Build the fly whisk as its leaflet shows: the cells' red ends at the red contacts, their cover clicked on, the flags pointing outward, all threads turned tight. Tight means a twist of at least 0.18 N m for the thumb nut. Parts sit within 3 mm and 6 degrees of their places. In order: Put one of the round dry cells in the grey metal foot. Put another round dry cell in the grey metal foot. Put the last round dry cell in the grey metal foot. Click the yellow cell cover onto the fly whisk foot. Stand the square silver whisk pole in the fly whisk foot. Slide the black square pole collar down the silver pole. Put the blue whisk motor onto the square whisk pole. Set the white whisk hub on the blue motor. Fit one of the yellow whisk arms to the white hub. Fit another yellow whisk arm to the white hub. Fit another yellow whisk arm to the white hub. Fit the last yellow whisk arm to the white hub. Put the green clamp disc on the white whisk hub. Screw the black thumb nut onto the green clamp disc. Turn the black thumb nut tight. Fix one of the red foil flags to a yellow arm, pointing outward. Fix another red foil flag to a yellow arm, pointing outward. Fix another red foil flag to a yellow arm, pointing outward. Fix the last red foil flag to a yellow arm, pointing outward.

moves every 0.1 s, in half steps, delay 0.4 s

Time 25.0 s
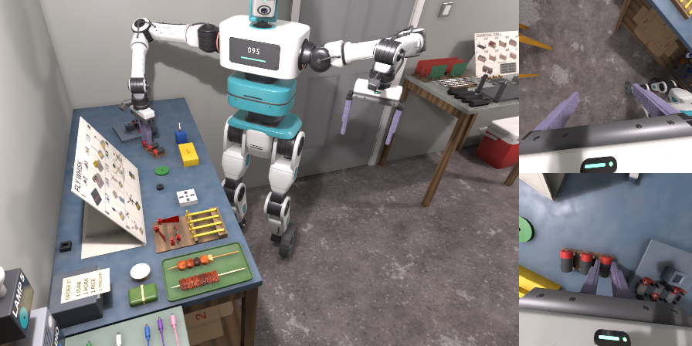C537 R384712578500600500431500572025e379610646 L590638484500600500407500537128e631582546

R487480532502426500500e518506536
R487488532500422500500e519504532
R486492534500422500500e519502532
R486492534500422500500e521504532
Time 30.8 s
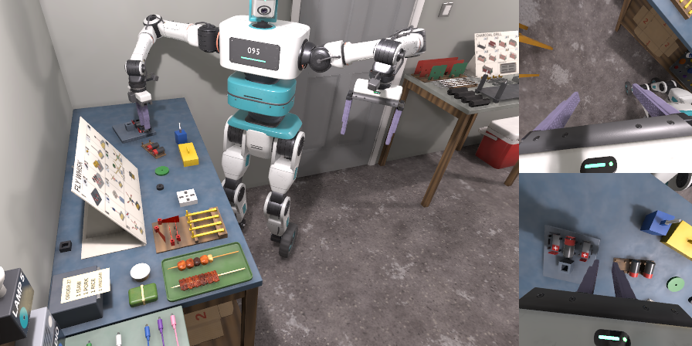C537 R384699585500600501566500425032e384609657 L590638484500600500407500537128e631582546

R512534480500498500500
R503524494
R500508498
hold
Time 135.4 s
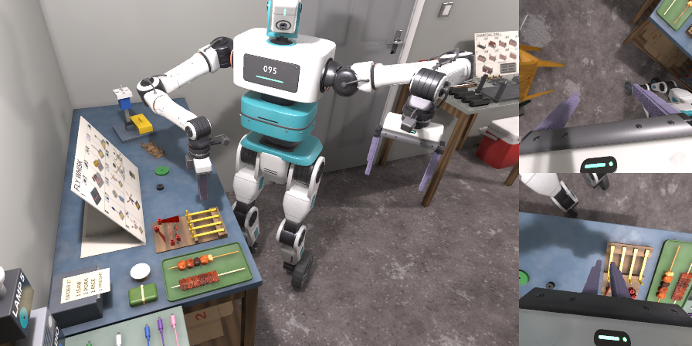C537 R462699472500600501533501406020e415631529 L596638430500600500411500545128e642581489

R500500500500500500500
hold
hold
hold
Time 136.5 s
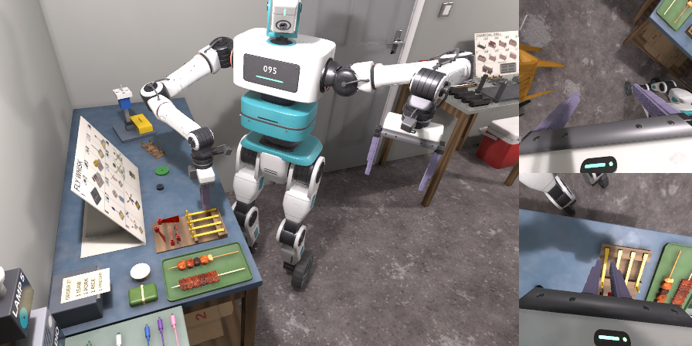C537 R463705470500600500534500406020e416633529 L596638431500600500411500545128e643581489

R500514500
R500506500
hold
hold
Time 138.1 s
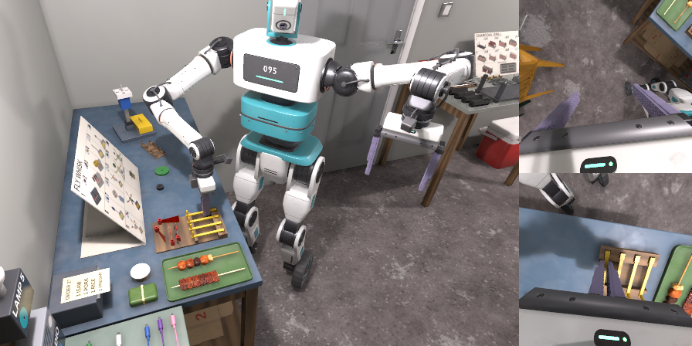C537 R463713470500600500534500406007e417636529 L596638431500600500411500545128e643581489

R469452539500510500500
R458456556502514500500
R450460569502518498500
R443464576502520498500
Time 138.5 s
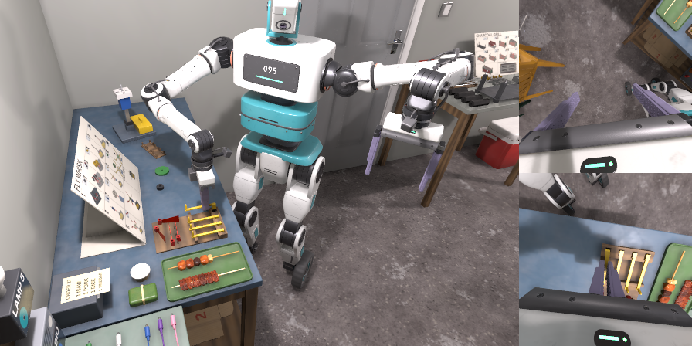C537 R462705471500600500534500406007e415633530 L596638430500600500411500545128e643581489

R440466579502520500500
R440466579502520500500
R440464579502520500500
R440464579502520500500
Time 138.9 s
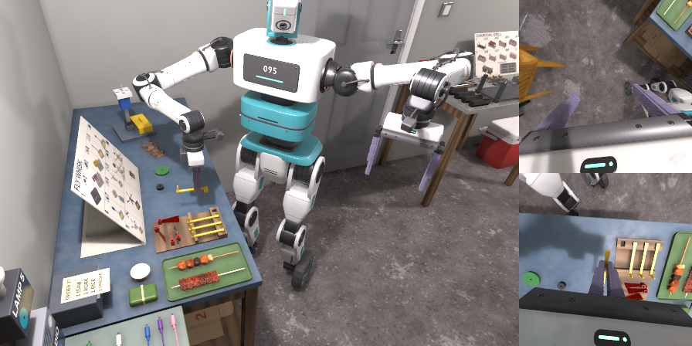C537 R451694485500600499522499402007e403627546 L596638430500600500411500545128e643581489

R440464577502520500500
R440464577502520500500
R442466580502520500500
R442466580500520500500
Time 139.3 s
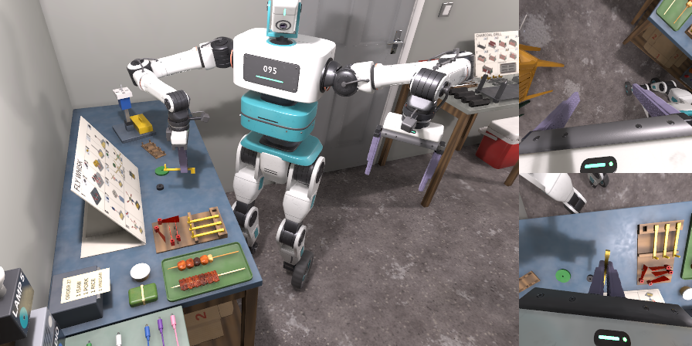C537 R438686502500600499506499400007e395621568 L596638431500600500411500545128e643581489

R440466579500520500500
R440464579502520500500
R440464579502520500500
R440466579502520500500
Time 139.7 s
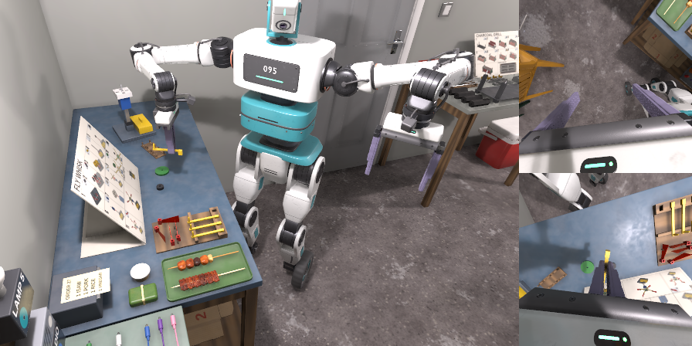C537 R425678520500600499491499400007e394613592 L596638431500600500411500545128e643581489

R440466579502520500500
R440464579502520500500
R440464577502520500500e548488567
R440464577502520500500
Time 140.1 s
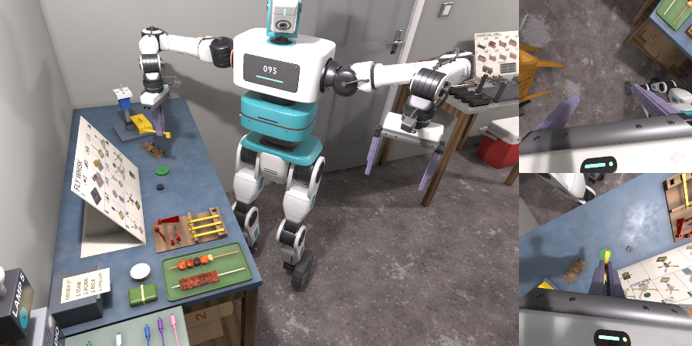C537 R411670537500600499475499403007e402605614 L596638430500600500411500545128e643581489

R440466579502522500500
R440466579502522500500
R440464579500520502500
R440464579500520502500
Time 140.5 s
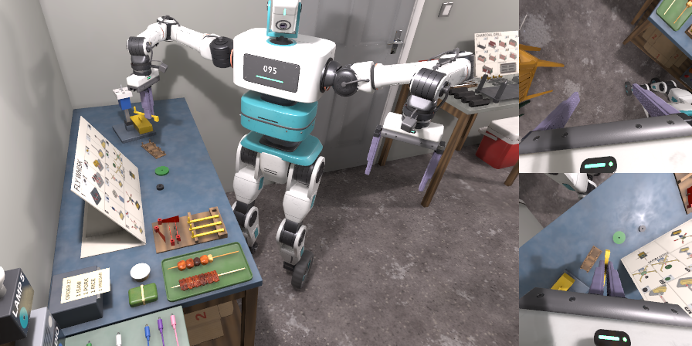C537 R398662554500600499461500408007e413601630 L596638431500600500411500545128e643581489

R440466579502520500500
R440468579502520500500e518482511
R440472579502520502500e519474509
R439480583502522502500e515466505
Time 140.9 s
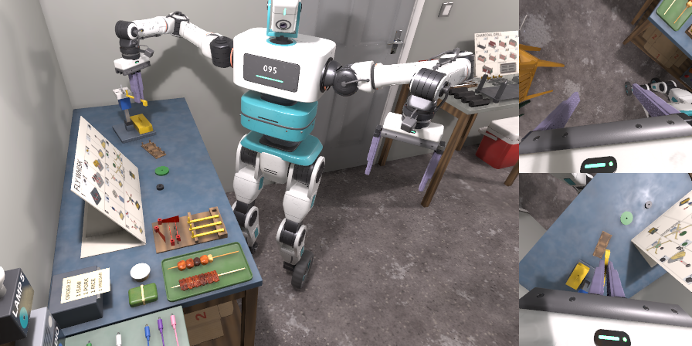C537 R384654572500600499446499416007e422599638 L596638431500600500411500545128e643581489

R438490583502522502500e508472499
R436498583502520502500e499488496
R438508579502520502500
R443516574502520500500
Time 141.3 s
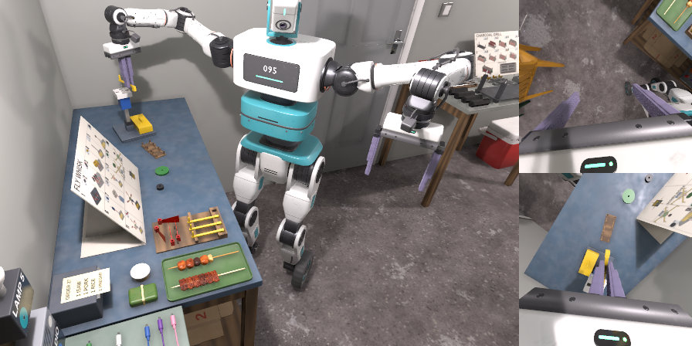C537 R371648590500600499434500425007e425593640 L596638431500600500411500545128e643581489

R451526563502516500500
R462536548502512502500
R477542529502508502500
R490540511
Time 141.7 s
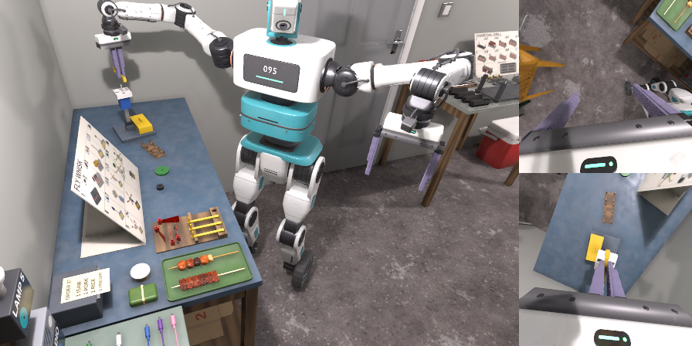C537 R357648608500600499422500437007e424592638 L596638431500600500411500545128e643581489

R498524502
R500508498
hold
R500500500
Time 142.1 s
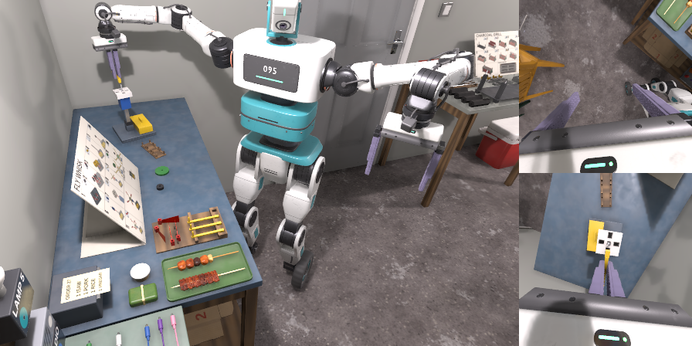C537 R350656617500600500418500443007e422594637 L596638431500600500411500545128e643581489

hold
hold
hold
R500506498498500500500
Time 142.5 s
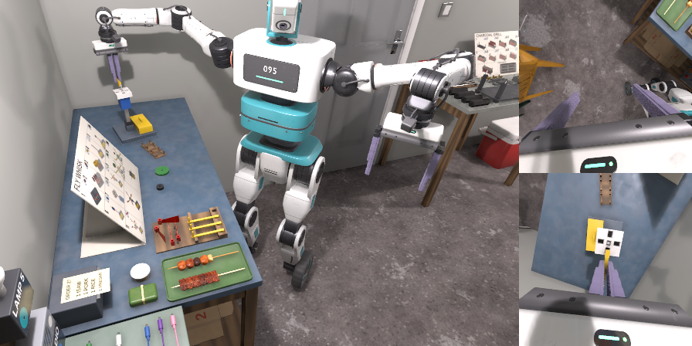C537 R350658617500600500418500443007e422594637 L596638431500600500411500545128e643581489

R500512498498500498500
R500516500498500498500
R500520500
R500520500
R500520500
R500518500
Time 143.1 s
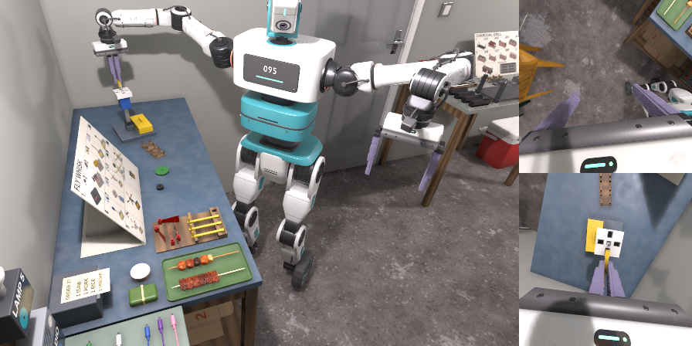C537 R350660616501600499418500443007e422594637 L596638431500600500411500545128e642581489

R500516500
hold
R500502498
hold
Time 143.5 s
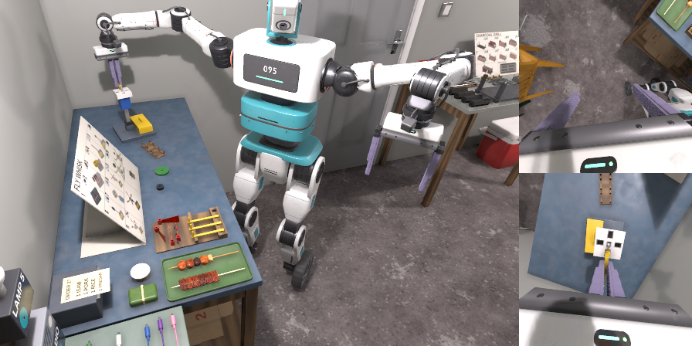C537 R350664616501600499418500443007e422595637 L596638431500600500411500545128e642581489

hold
hold
R500502500500500500510
hold
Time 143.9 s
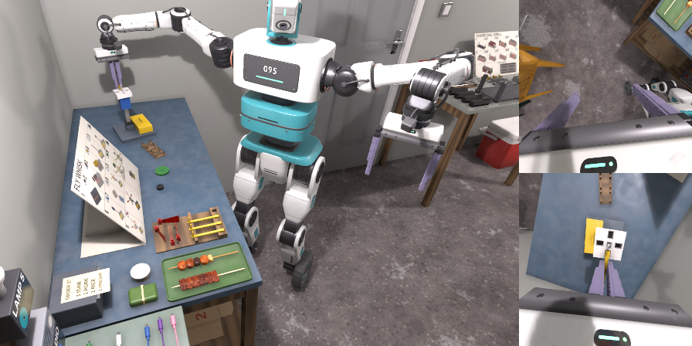C537 R350665616501600499418500443007e422595637 L596638431500600500411500545128e642581489

hold
hold
hold
hold
hold
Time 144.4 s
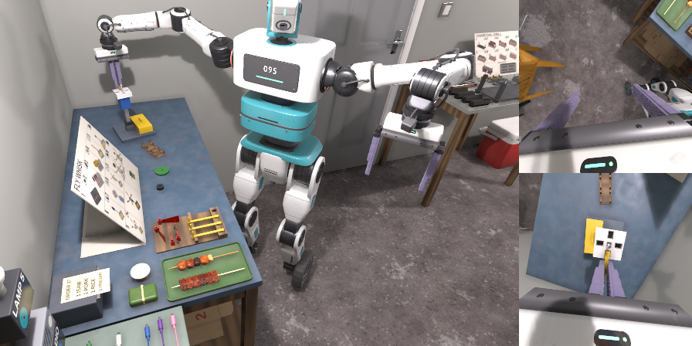C537 R350665616501600499418500443007e422595637 L596638431500600500411500545128e643581489

hold
R500478500e502504502
R500454498
R508442489500498500500
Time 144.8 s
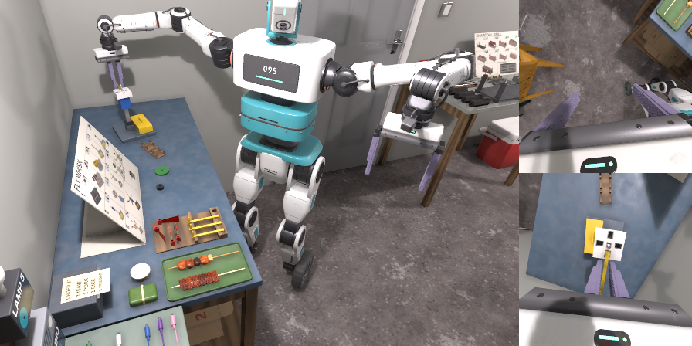C537 R350665616501600499418500443017e422595637 L596638431500600500411500545128e643581489

R518442477500494500503
R537456451500488500500
R553474428500482500500
R561492417500480500500e514502511
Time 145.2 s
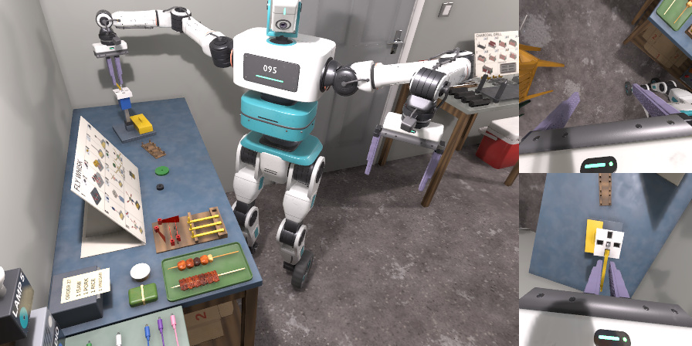C537 R350657615501600499418500443017e422594637 L596638431500600500411500545128e643581489

R562508417500480498500
R561518417500480498500
R561526415498480498500
R563528415498480498500
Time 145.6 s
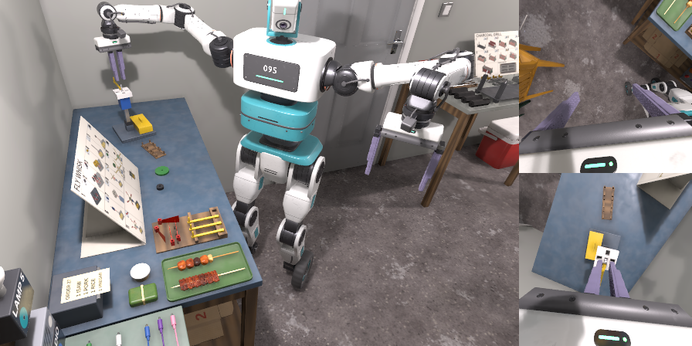C537 R361651601500600499425499433020e425592639 L596638431500600500411500545128e643581489

R562528417498480500500
R560526419498480500500e478514486
R560526419498480498500
R561528417498480498500
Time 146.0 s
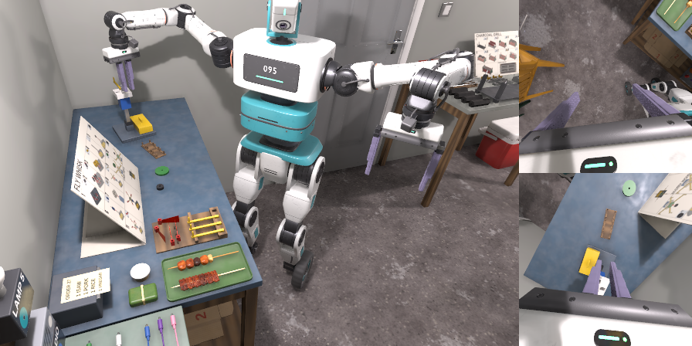C537 R375656583500600500436500423020e425593639 L596638431500600500411500545128e643581489

R561528417500480500500
R561526417500480500500
R560528419498480500500
R560528419498480500500
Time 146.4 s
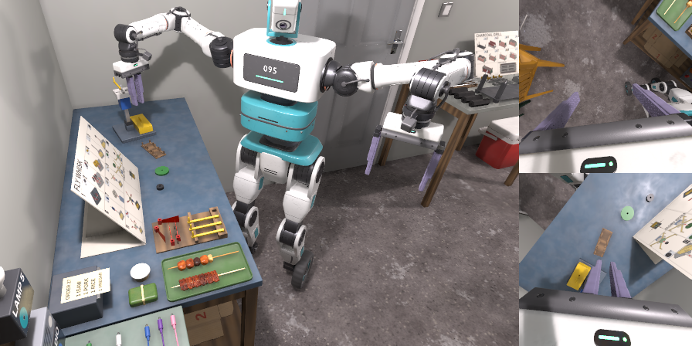C537 R387661567501600500447500415020e420595636 L596638431500600500411500545128e643581489

R560526419498480498500
R560528419500480498500
R561528417500480500500
R561526417498480500500
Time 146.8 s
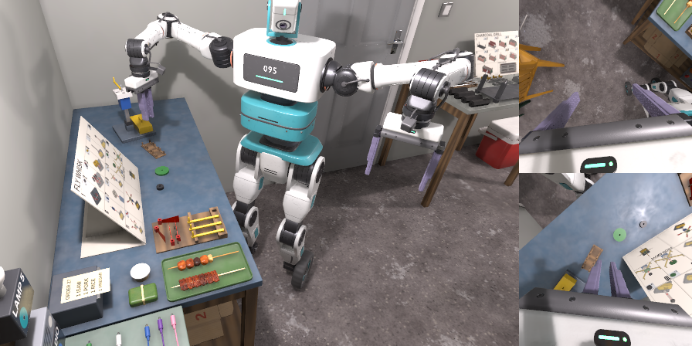C537 R402668547500600500463500407020e407600622 L596638431500600500411500545128e643581489

R560526419498480500500
R560528419500480500500e477540393
R561528417500480500500e488540389
R561526417498480500500e497538394
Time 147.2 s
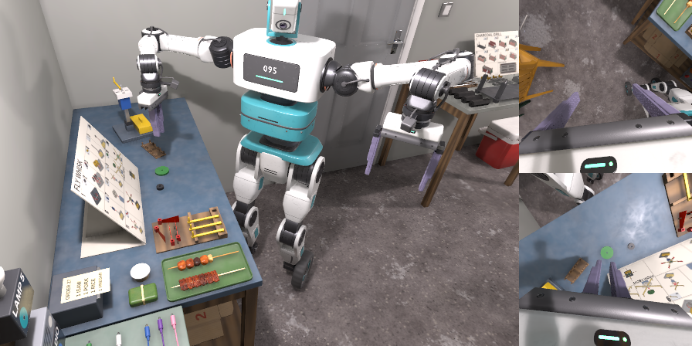C537 R416674529500600500478500402020e397611601 L596638430500600500411500545128e643581489

R562528419498480500500
R558526418498480500500
R559526416498480500500
R561526417498480500500
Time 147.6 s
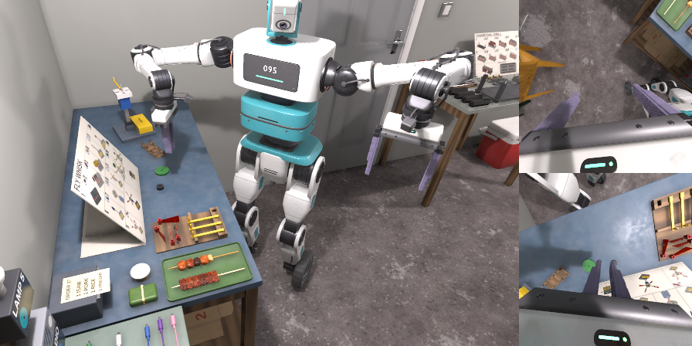C537 R430680511501600501493501400020e394620576 L596638430500600500411500545128e643581489

R562526419498480500500
R560526419498480500500
R560526419498480500500
R558528420498482500500
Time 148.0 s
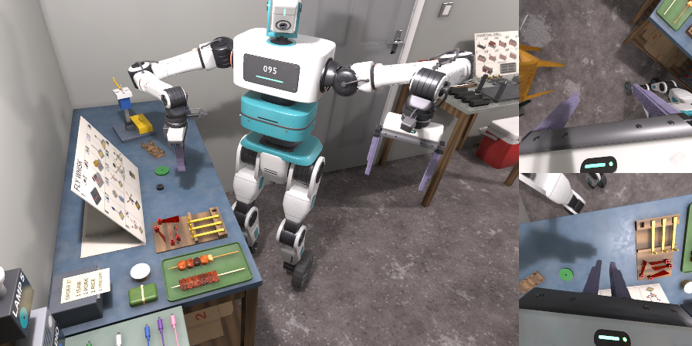C537 R443686493500600501509500400020e400627553 L596638431500600500411500545128e642581489

R555530424498482500500
R547534435498484500500
R537536445498488502500
R524540465498492500500
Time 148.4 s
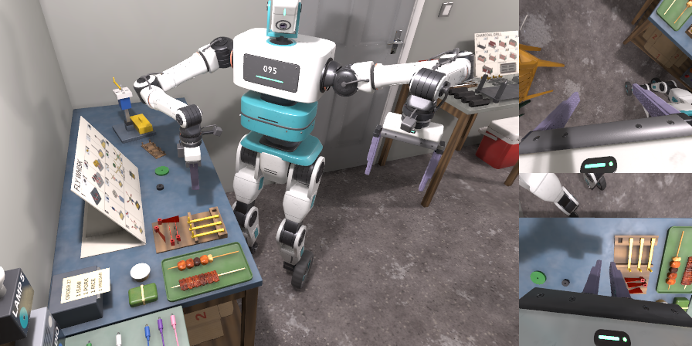C537 R457692475500600501523501403020e411631534 L596638431500600500411500545128e642581489

R511540484498496500500
R503526496
R500508500
hold
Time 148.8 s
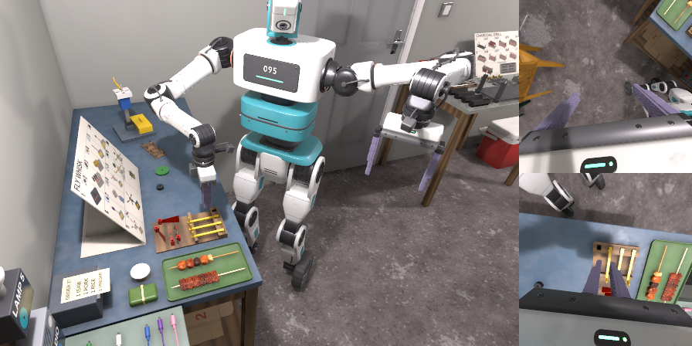C537 R465699464500600501532501405020e420633525 L596638430500600500411500545128e643581489

hold
hold
hold
hold
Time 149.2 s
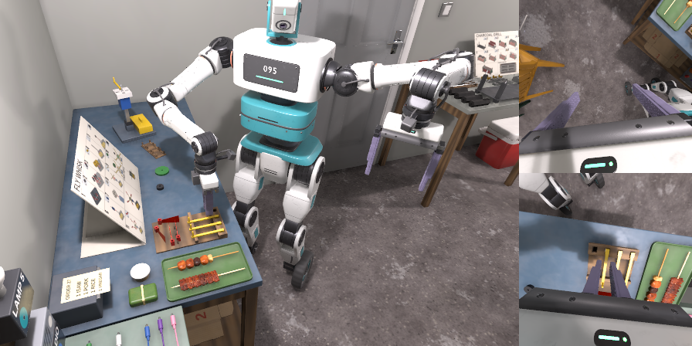C537 R466703463500600500533500406020e422635524 L596638431500600500411500545128e643581489

R498504498500498500500
R496510497
R496520497
R498530500
R500534500
R500532500
R500524500
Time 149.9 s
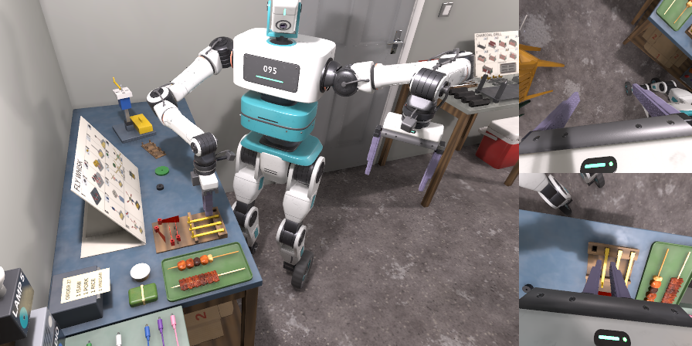C537 R466705462500600500534500406020e423636524 L596638431500600500411500545128e643581489

R500514500
R500506500
hold
hold
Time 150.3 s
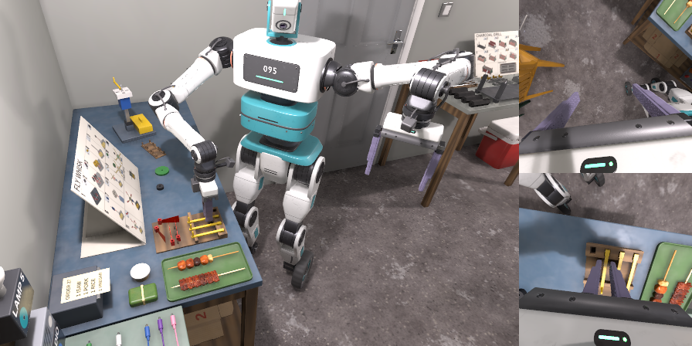C537 R465712462500600500534500406020e424638524 L596638431500600500411500545128e643581489

R500500500500500500480
hold
hold
hold
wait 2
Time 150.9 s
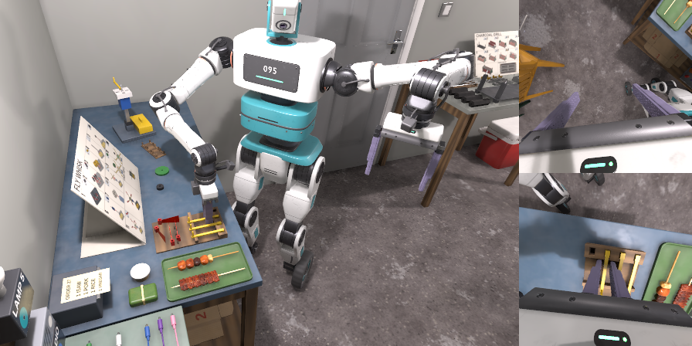C537 R465713462500600500534500406020e424639524 L596638431500600500411500545128e643581489

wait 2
R500478500
R500456502
R492446513500506500500
R484446526500514498500
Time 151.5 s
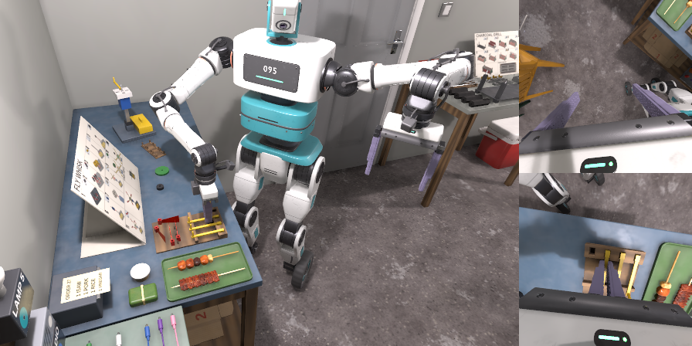C537 R465713462500600500534500406007e424639524 L596638431500600500411500545128e643581489

R472452546500524498500
R459460562502534500500
R453468577502542500500
R450470583502546500500
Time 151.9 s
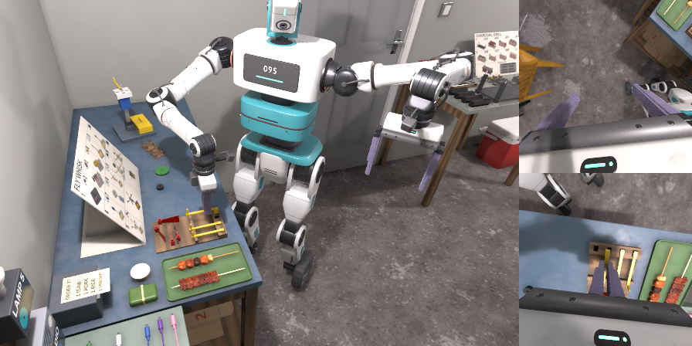C537 R464702465500600499529499404007e419634526 L596638430500600500411500545128e643581489

R445472586502546500500
R445472586502546498500
R445472588502548498500
R445472588502548500500
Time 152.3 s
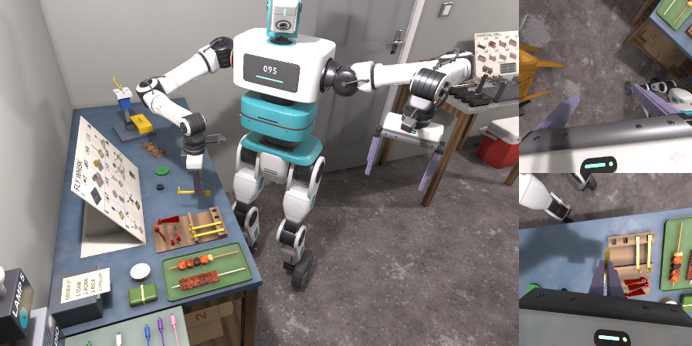C537 R453694481500600499499499400007e407632540 L596638431500600500411500545128e643582489

R445472586502546500500
R447472586502546500500
R445470586502548500500
R445470586502548500500
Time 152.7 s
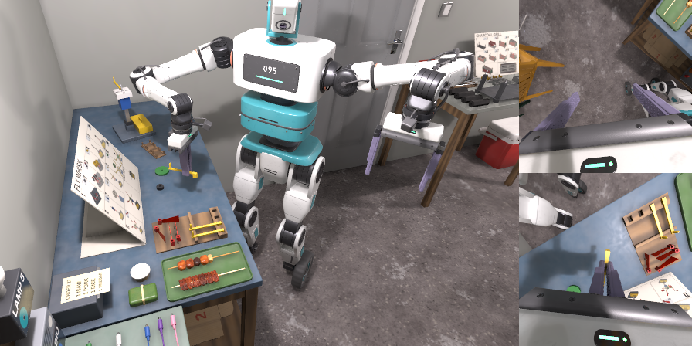C537 R441688500500600499463499407007e398628562 L596638431500600500411500545128e643582489

R445472586502546498500
R445472586502546500500
R445470586502548500500
R445472586500548500500
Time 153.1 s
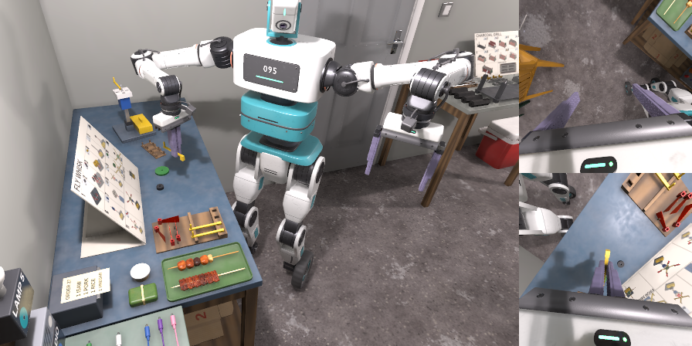C537 R429681519500600499433499426007e394619586 L596638431500600500411500545128e643582489

R445472586500546500500
R445470586502546500500
R445470586502546500500
R445472586500546500500
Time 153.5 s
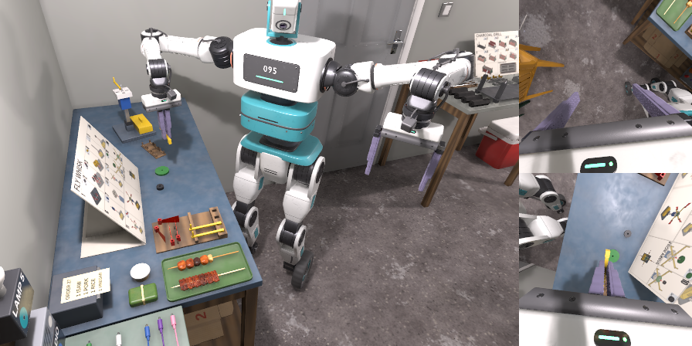C537 R416675538500600499411500455007e401605612 L596638431500600500411500545128e643581489

R445470588500548500500e571466561
R445470588502548500500e565476549
R445472586502546500500e558480540
R445472586502546500500e552482531
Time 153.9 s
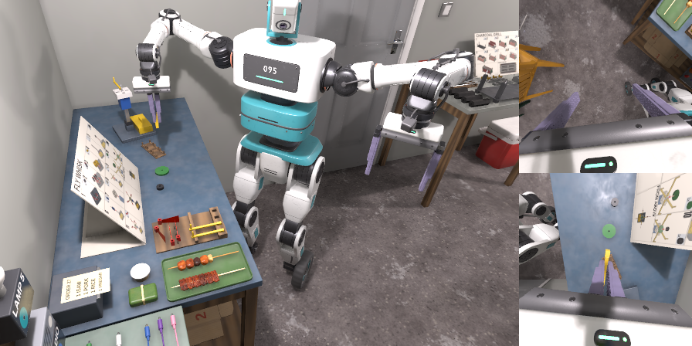C537 R404668557500600499401500489007e416593631 L596638431500600500411500545128e643581489

R445470586502546500500e545484524
R445470586502546500500e537486518
R445470586502548500500e528488513
R445472586502548502500
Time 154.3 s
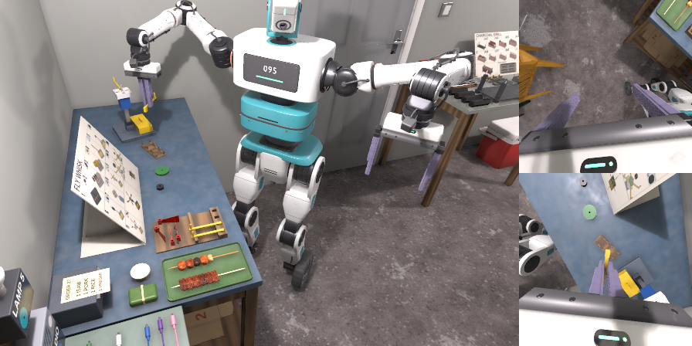C537 R391662576500600499403501526007e430588641 L596638431500600500411500545128e643581489

R447474584502546502500
R448478583502544500500
R453490573502540500500
R462506560502532500500
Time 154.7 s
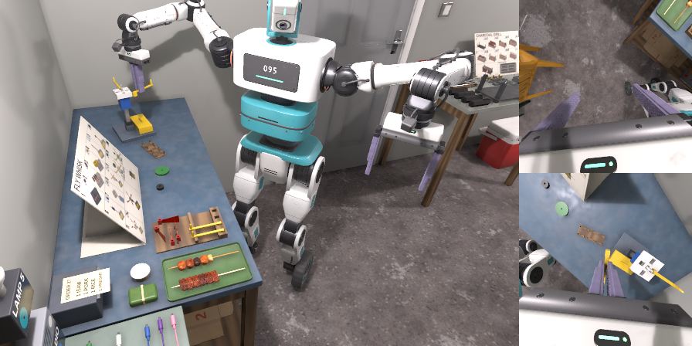C537 R381656593501600499417501555007e435586644 L596638431500600500411500545128e643581489

R476524536502520502500
R490534512e495516503
R498524502e497514504
R500508500500500500500e498502500
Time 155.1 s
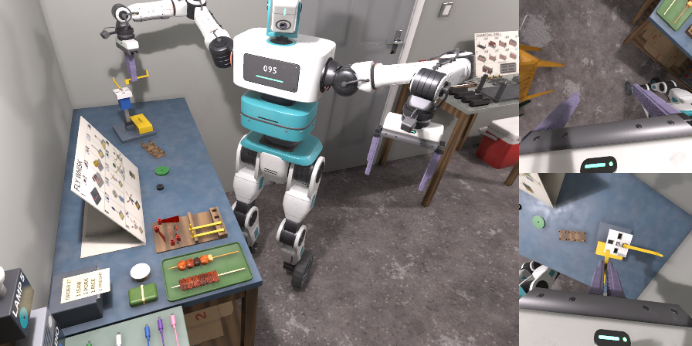C537 R369653612501600500441501580007e436584644 L596638431500600500411500545128e643581489

hold
hold
hold
hold
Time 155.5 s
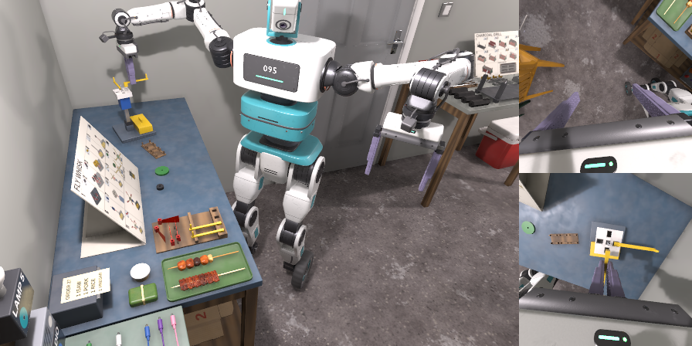C537 R367658613500600500444500583007e436586644 L596638431500600500411500545128e643581489

hold
R500506498
R498512498
R498518498
R500520500
R500520500
R500520500
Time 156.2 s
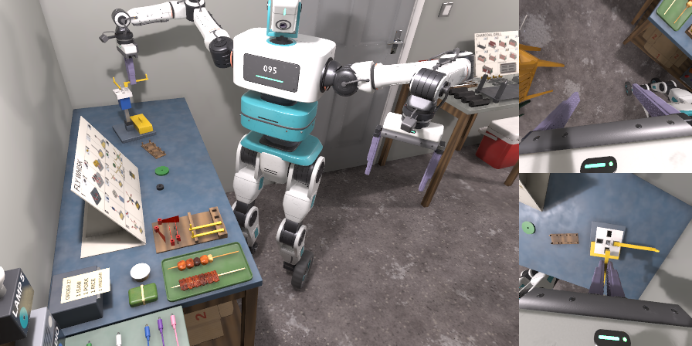C537 R367659613500600500444500583007e436586644 L596638431500600500411500545128e643581489

R500518500
R500516500
hold
hold
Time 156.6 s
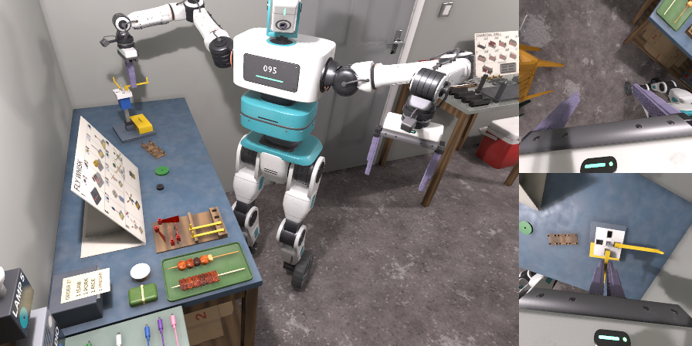C537 R367663613500600500444500583007e435587644 L596638431500600500411500545128e643581489

R500502500
hold
R500502500500500500510
hold
